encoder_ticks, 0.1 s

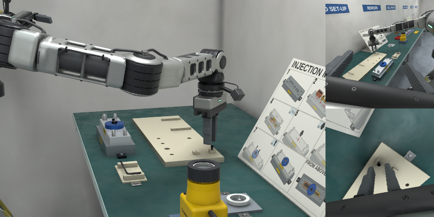R joints 75 39 -76 68 -102 89 85, 549 -279 53, 0 0 -100, -84 -54 0, 22. L joints -13 38 60 128 -41 90 -58, 253 289 318, 34 -94 -7, -89 -29 -35, 110. Torso joints 377. Base. Camera -229 -1406 471, 48 85 -24, 87 -49 0
2896,2494,1183,2824,882,3064,3017,22,1901,2486,2732,3502,1577,3075,1390,110,377,0,0,2048

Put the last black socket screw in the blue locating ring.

2893,2493,1182,2824,880,3060,3018,22,1901,2486,2732,3502,1577,3075,1390,110,376,0,0,2048
